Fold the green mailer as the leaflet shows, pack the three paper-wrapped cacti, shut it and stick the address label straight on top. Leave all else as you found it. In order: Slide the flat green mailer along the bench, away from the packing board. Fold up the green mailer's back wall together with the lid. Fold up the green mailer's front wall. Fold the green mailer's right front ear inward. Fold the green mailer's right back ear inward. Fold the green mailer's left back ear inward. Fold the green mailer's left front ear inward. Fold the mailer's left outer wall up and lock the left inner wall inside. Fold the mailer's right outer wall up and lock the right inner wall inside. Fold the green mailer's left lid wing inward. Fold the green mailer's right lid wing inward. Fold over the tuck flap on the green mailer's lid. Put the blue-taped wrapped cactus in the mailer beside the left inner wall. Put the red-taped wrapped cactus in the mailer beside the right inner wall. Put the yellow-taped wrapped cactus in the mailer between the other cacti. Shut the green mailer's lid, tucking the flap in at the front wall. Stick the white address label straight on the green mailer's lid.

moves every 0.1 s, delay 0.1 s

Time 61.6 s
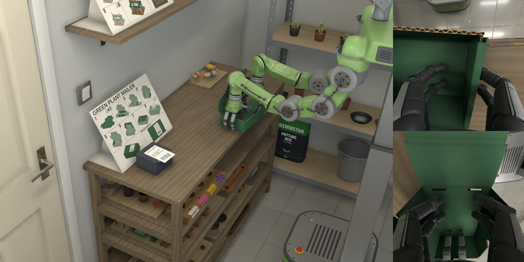C533 R579826792486596478585499447055t518464646i518536646m482535646r482464646e659776780 L555828760501600503446503416046t518530647i518468646m482467646r482530646e614774710

R509498514 L503517494i500501502m500503501
R518495528
R522493535 Lt500496499i500504500m500505500r500495499
R523493535501501500500 Lt500490498i500513498m500513498r500487497
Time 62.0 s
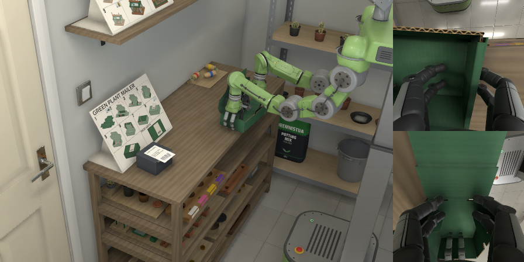C533 R585824801486596477585500447055t518464646i518536646m482536646r482464646e661777782 L555828760501600504446504416046t518531646i518469646m482467646r482530646e614774710

R526496530506503502500 Lt500484496i500521495m500522495r500479494
R529498526511506505500m500499500 Lt500484496i500523495m500523495r500478494
R531499523514508506500 Li500517497m500518497r500481495
R533499522514508506500 Lt500492499i500504500m500505500r500489497
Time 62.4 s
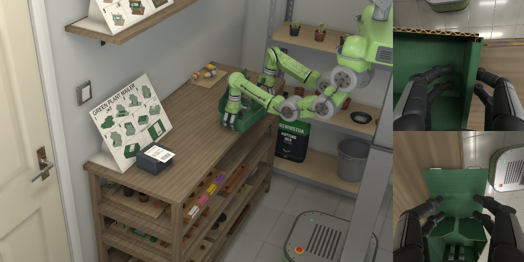C533 R598823815478597492580513441055t518464646i518536646m482536646r482464646e674781780 L554829758500600501447501415016t518520643i518488641m482486641r482518644e614774710

R536501519514508506500 Lt500496501i500497503m500498503r500495500
R536504516514508507500 Lt500498502i500493504m500494504r500498501
R529514509514508507500 Lt500500502i500492504m500492504r500500501
R517523504514509506500 Lt500499501i500492504
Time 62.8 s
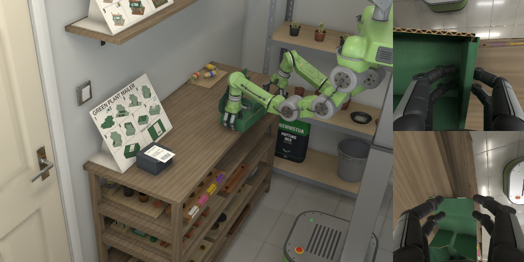C533 R611823822469594513571532437056t518464646i518536646m482536646r482464646e688786773 L554829759499600500446499416017t518521645i518488642m482487642r482518645e614774710

R498519506513509506500 Lt500500501i500489504m500489504r500503501
R484509511512508506500 Lt500504501i500487504m500488504r500507501
R487494510504511506500 Lt501510501i500479505m500481505r500511501
R498482505494514506500 Lt501511501i500476505m500478505r500512501
